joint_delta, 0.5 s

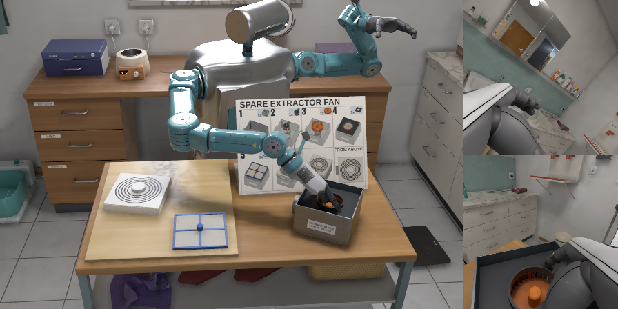R joints 98 27 -84 77 70 -46 72, 687 -43 968, 3 58 -81, 100 -7 -1, 51, tips 16 6 125, 15 98 126, 6 45 63. L joints 36 78 45 141 63 -92 128, 404 389 1309, 91 -40 -11, -41 -91 -5, 96, tips 15 12 123, 21 -106 124, 4 -106 125. Torso joints 223. Base. Camera 1605 -817 1818, -76 39 -52, 45 89 1

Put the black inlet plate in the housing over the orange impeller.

R499502500503499499502520t498484499i500504499m500498510 L500501500500500500500500 B500500500
